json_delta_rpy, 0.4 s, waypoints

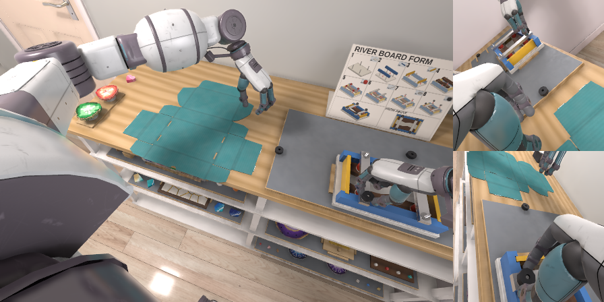R 545 -148 105, 0 0 -100, 41 91 0, 10, tips 20 35 153, 26 77 154, 8 54 88. L 641 280 145, 0 0 -100, 0 100 0, 34, tips 21 -31 154, 30 -85 155, 5 -85 155. Base. Camera 107 39 676, 49 32 -81, 55 -84 0

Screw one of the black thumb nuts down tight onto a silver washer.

{"right": {"position": {"x": 0.3, "y": 0.4, "z": 0.3}, "rotation": {"roll": -0.3, "pitch": -0.2, "yaw": -17.5}, "grip": 0.00, "thumb": {"thumb_x": 7.1, "thumb_y": 36.8, "thumb_z": -13.9}, "index": {"index_x": 3.6, "index_y": -33.7, "index_z": -15.5}, "middle": {"middle_x": 0.0, "middle_y": 0.1, "middle_z": -5.3}}, "left": {"position": {"x": -0.3, "y": 0.4, "z": -0.2}, "grip": 0.29, "thumb": {"thumb_x": -0.7, "thumb_y": 0.6, "thumb_z": 0.1}, "index": {"index_x": -0.2, "index_y": -0.6, "index_z": 0.0}, "middle": {"middle_x": 0.0, "middle_y": -0.1, "middle_z": 0.0}}, "base": {"forward": 0.1, "left": -0.1, "turn_left": 0.0}}
